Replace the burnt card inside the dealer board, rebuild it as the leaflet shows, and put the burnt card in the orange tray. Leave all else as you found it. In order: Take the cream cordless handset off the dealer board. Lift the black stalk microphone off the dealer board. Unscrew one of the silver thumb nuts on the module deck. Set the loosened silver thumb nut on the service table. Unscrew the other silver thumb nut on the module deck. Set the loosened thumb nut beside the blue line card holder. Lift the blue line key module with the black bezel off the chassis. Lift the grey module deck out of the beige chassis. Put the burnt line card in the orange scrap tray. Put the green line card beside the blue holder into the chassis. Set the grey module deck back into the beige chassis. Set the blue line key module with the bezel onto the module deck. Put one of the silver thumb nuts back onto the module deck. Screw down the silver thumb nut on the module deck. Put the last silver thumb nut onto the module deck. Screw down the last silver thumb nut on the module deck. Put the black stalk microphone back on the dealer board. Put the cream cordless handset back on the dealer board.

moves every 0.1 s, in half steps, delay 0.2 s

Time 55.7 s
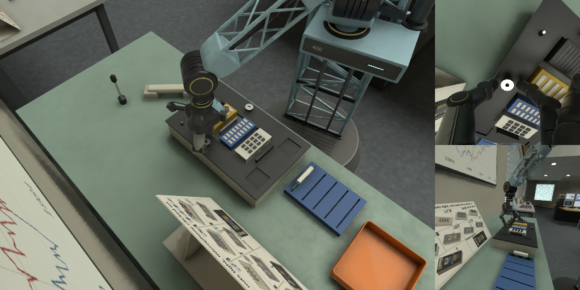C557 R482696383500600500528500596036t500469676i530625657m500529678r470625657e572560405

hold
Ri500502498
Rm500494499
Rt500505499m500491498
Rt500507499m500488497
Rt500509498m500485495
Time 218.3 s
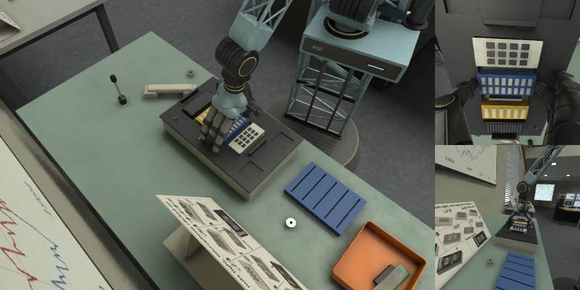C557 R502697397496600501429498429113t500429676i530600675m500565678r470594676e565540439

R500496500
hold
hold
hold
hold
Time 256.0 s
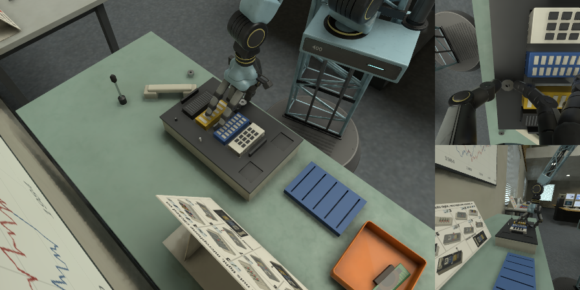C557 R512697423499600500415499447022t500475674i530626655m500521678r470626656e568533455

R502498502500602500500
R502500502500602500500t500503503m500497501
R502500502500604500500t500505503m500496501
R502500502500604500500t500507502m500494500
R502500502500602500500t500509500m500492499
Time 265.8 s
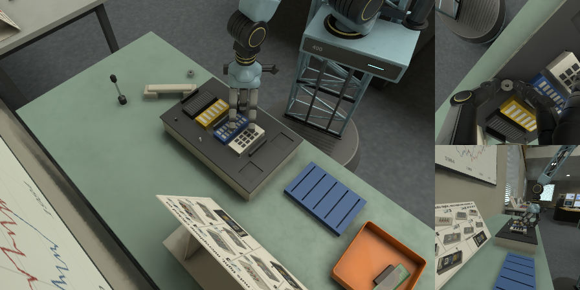C557 R512697422500600499474499403022t500475676i530626655m500520680r470626656e566532459

R501500504502604500500t500505499
R501500504500602500500t500507498m500497496
R499500504500602500500t500507498m500492495
R500500502500602500500t500507498m500488495
R500500500500602500500m500484495
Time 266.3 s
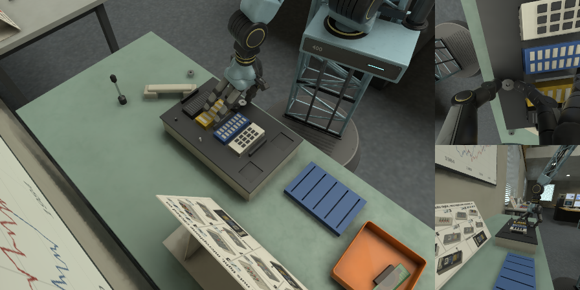C557 R512697423500600500412499452023t500477676i530626655m500523679r470626656e570533454

R500500502500602500500
R500500502502602500500t500499500m500495501
R500500502502602500500m500492501
R500500502500602500500t500501499m500490501
R500500502500604500500t500504499m500487499
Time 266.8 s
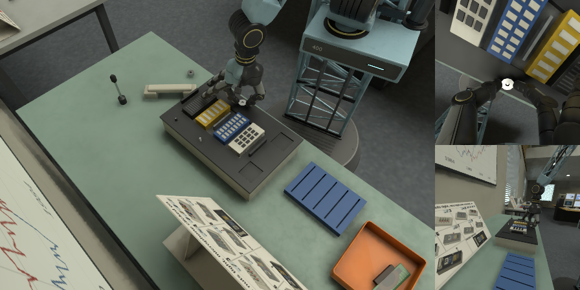C557 R512697423500600500412500548023t500476676i530626655m500522679r470626656e575534445

R500500500500606500500t500507498m500486496
R500500498502606500500t500511497m500488495
R500502500502606500500
R498502500500606502500e528516452
R496500501500606502500t500505499m500500497
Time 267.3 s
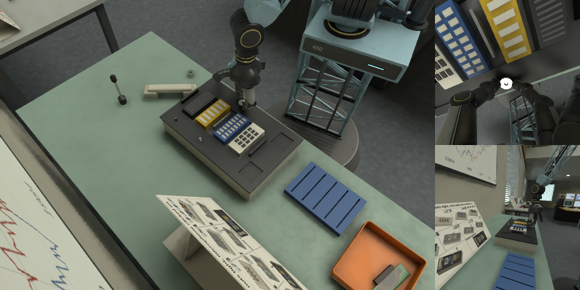C557 R513697423501600500485500599022t500474677i530626655m500519680r470626656e581536437

R496500501500608500500t500508498m500503497
R498500502502610500500t500510497m500504497
R500500502502610500500t500513496m500501497
R502502502500608500500t500515495m500497498
R502502502500604500500t500515495m500493500
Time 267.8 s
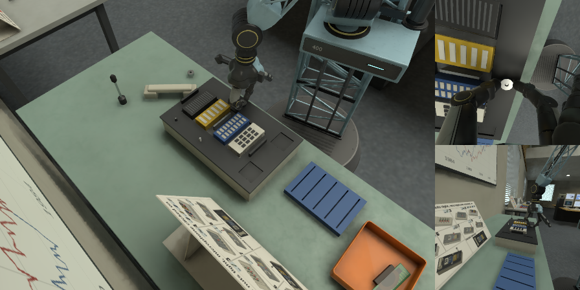C557 R512697423500600500572500569024t500475676i530626655m500523677r470626656e588541424

R503502505500572500500
R506502503500532500500t500498501m500495502
Rt500496501m500491501
R504504503502500498500t500495501m500489501
Rt500498500m500487499
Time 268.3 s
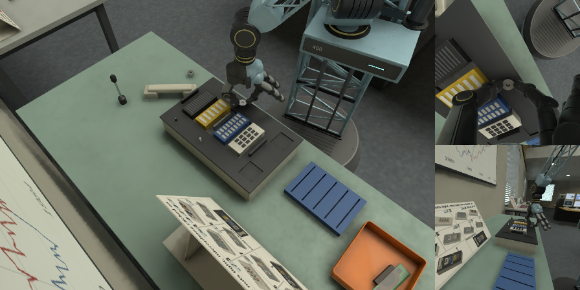C557 R512696423500600499599500515021t500478676i530626655m500523678r470626656e593545417

Rt500502499m500486496
Rt500502499m500492497
R498502500t500501500m500500499
R498500500t500501500m500502500
Rt500499500m500502500
R500494500m500501500
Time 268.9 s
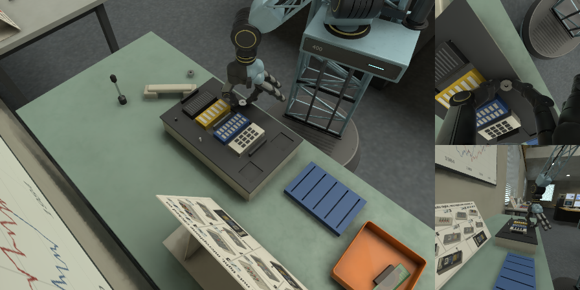C557 R512697423500600500599500514024t500473677i530626655m500521681r470626656e593545416

R500484500t500498500m500501500
R495474505500494500500t500496500m500504500e518496503
R487466516500480500500t500493500i500499501m500508499e513494506
R475468528500460500500t500491499m500510498r500499501e492486523
R460478544500438500500m500508498
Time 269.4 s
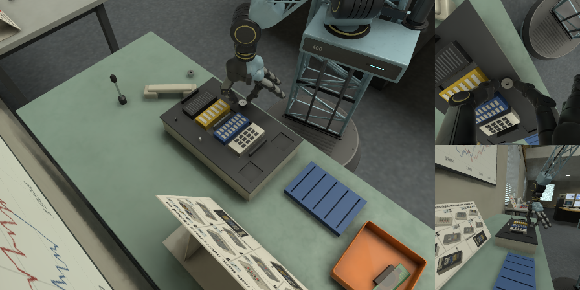C557 R511692424500600500598500520032t500470677i530626655m500525681r470626656e596544417

R450492557500424500500t500496499i500499501
R450502559500422498500t500499500m500501499
R452506557500424500500t500502500
R453508555500424500500t500503500
R453508555500424500500
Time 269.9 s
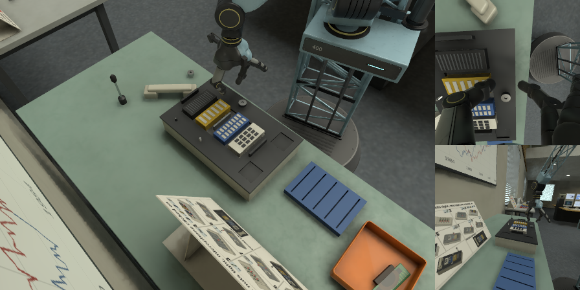C557 R500690437501600500568500573045t500464676i530625657m500532678r470625656e581540429

R453508555500426500500
R453508555500426502500
R452508557500424502500
R452508557500424500500
R450508557500424500500
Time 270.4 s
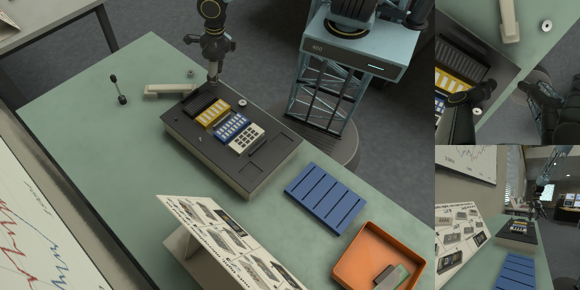C557 R488692451500600500508500600042t500466676i530625657m500531678r470625656e566539440

R452508557500422500500
R450508559500420502500
R450508559500420502500
R450512559500420500500
R450520559500420500500
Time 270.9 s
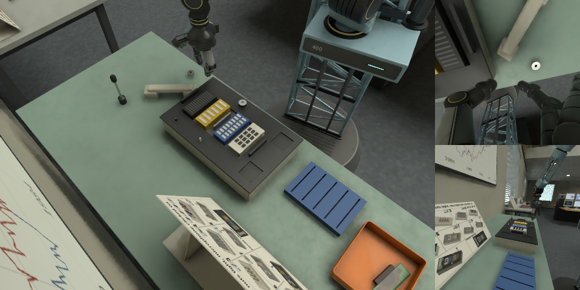C557 R477694464500600500448500585042t500466676i530625657m500531678r470625656e555540449

R450526559500422502500
R457540552500432502500
R467554539500448500500
R480556523500468500500
R492542511500486502500
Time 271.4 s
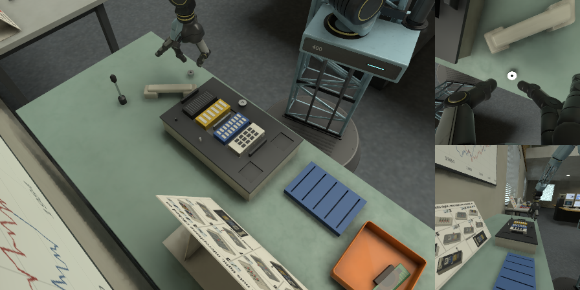C557 R464703479500600500405500532042t500466676i530625657m500531678r470625656e537546463

R500520502
R502508500
R500502500500500500500
hold
hold
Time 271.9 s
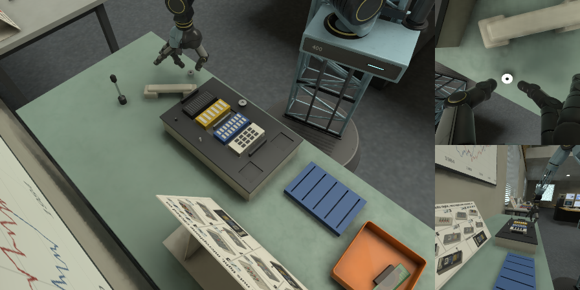C557 R463709481500600500403500526042t500466676i530625657m500531678r470625656e533549464

hold
R500508500m500499500
R500516500t500501500m500498500
R500528500t500505499i500497503m500492498r500497503
R500536498t500501500i500499500m500499500r500500501
R500532498t500505499i500498502m500494499r500498502
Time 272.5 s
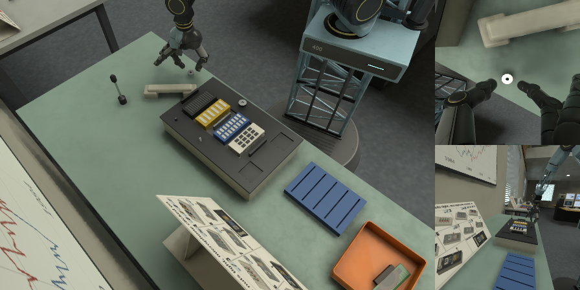C557 R463711481500600500403500526041t500466676i530625657m500530678r470625657e531550464

R500524500t500500501i500501499m500503501r500501499
Ri500504496
Ri500503497r500503497
Rt500499500i500503497
hold
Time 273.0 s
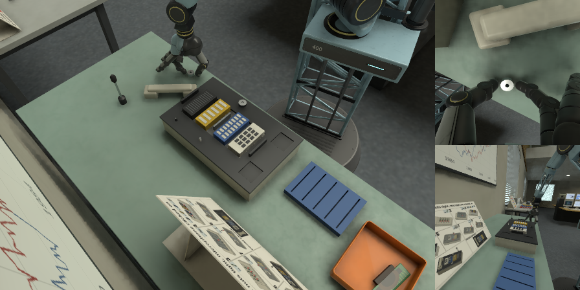C557 R463716481500600500403500526037t500469676i530623659m500529678r470622659e527553464

Ri500504496r500504496
Rt500505500i500503497m500497500r500503497
Rm500495500
Rt500505500
Rt500505500m500495500r500503497
Rt500505500m500495500
Rt500505500m500495500
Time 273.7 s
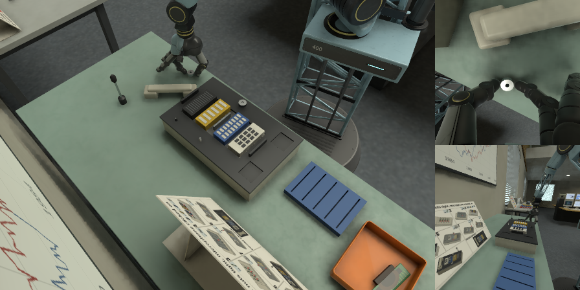C557 R463716480500600500403500526028t500473676i530621660m500525678r470621660e528553464

Rt500505500m500495500
Rt500503499i500503497m500496499
Rt500507497i500500499m500490496r500501499
Rt500511495i500496503m500483493r500497503
Ri500494505m500482493r500493505
Rt500512496i500494504m500482493r500492506
